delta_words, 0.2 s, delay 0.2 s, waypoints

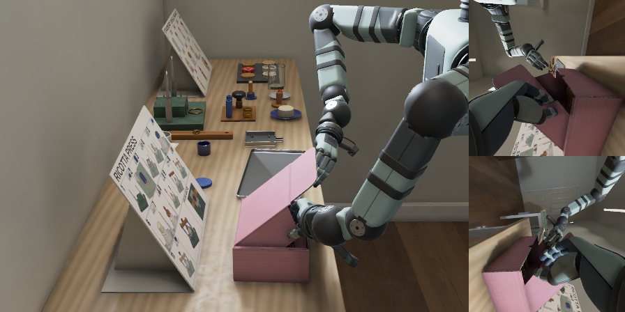R 169 660 1421, -54 76 -36, 13 -35 -93, 16, tips 13 25 105, 18 54 105, 4 54 105, -11 53 102. L 103 672 1207, -52 73 45, -26 36 -89, 0, tips 13 -34 104, 19 -44 105, 4 -46 105, -11 -48 102. Base. Camera 1638, -1 39 92, 100 2 0

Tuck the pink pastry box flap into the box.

R right 10 up 50 away 30 tipaway 6 cw 1 tipright 15 close 9t500507499i500494499m500500500r500497500 L right 0 tipaway 0t505483493i498508497m500505497r501505498 B500500500
